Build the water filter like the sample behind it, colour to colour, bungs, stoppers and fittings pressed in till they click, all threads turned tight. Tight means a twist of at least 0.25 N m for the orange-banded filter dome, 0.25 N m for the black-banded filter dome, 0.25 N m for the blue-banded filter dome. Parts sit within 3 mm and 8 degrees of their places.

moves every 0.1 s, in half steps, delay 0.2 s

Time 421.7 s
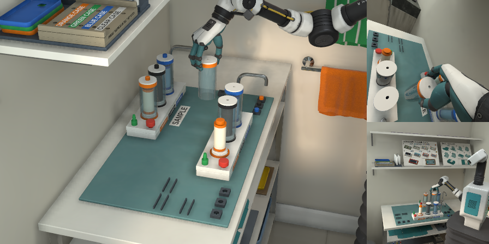C531 R522704681500600500419500441050t515513624i525579625m506578625r490541558l479541553e612688706

R540442419498450499500r500502499l500501499
R540472400498438499500
R534488395500436500500
R523494390500434500500
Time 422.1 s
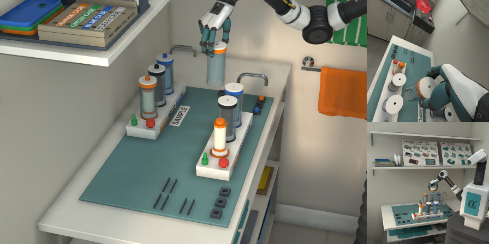C531 R529691666500600500442500419050t515513624i524579625m506578625r490543556l478542551e607685699

R511498387501434498500
R500508388500438500500
R493524394500444500500
R492534420500456500500
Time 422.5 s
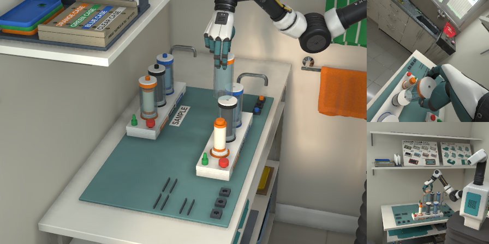C531 R531692644500600500483500401050t515513624i524579625m506578625r490543556l478542551e600682677

R493530447500470500500
R496520474499486502500
R501508492499496502500
hold
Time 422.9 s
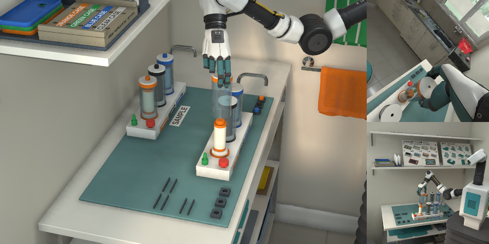C531 R529698632501600500506500400050t515513624i524579625m506578625r490543556l478542551e597677665

hold
hold
R502500495
R502506495
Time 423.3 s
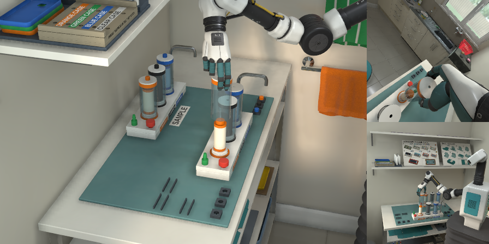C531 R529699632500600500506500400050t515513624i524579625m506578625r490543556l478542551e598678665

R502522495
R502538496
R503556497
R503566499
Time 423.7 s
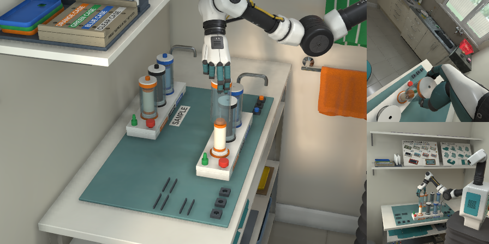C531 R529704631500600500506500400050t515513624i524579625m506578625r490543556l478542551e598679665

R503572499
R503570499
R505564498
R504552500
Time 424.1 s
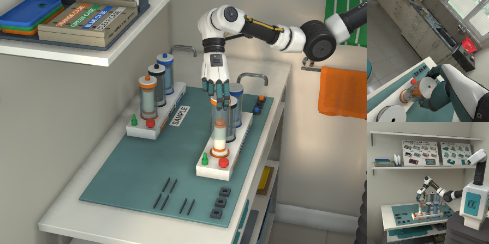C531 R529718631500600500506500400050t515513624i524579625m506578625r490543556l478542551e601683665

R504534500
R503518499
hold
hold
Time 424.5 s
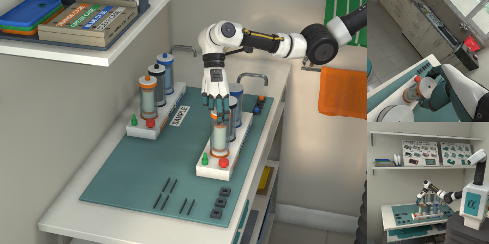C531 R529727631500600500506500400050t515513624i524579625m506578625r490543556l478542551e602685665

hold
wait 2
R503498499500522500500
R503498499500550500500m499486497
R503498499500582500500
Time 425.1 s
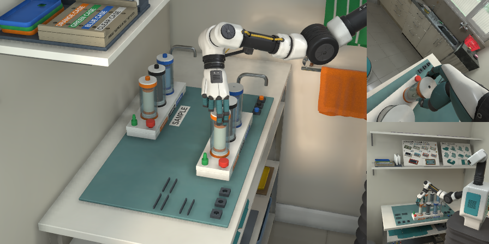C531 R529727631500600500505500400050t515513624i524579625m507578625r490543556l478542551e603687665

R503498497500606500500
R503498497499618502500
R503498497499622502500
R503498499500622500500
